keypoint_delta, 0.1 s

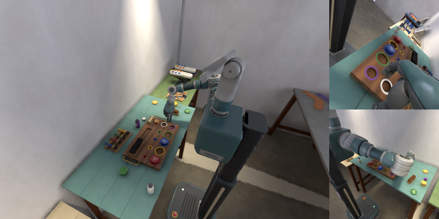R 77 869 932, 0 100 -1, -24 -1 -97, 70, tips 15 4 125, 24 89 125, 6 90 126, -10 40 66, -21 39 59. Base. Camera 1754, 2 64 76, 100 -3 0

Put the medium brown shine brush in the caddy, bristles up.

R511501549507499504489500500t500499500i500500500m500500500r500500500l500500500 B500500500
